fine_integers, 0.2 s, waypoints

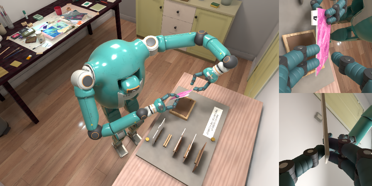R 366 177 199, 30 92 24, -76 8 65, 0, tips 0 -8 145, 12 8 146, -12 8 146. L 396 280 268, -39 -47 -80, -90 -1 44, 17, tips 0 17 145, 12 -16 147, -12 -16 146. Base. Camera 772 -441 1100, -50 40 -77, 62 78 0
36617,17686,19944,-4024,14885,16435,0,0,-761,14498,1151,807,14627,-1151,781,14612,39630,27969,26807,18662,-16529,271,1663,0,1724,14547,1151,-1650,14652,-1152,-1648,14630,0,0,0

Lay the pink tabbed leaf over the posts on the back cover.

37215,17431,16496,-1089,16802,17168,29,0,119,14043,1152,124,14342,-1152,112,14339,39380,27547,25420,20686,-16567,2199,3347,0,2557,14538,1151,-2511,14652,-1152,-2474,14631,-8,9,1
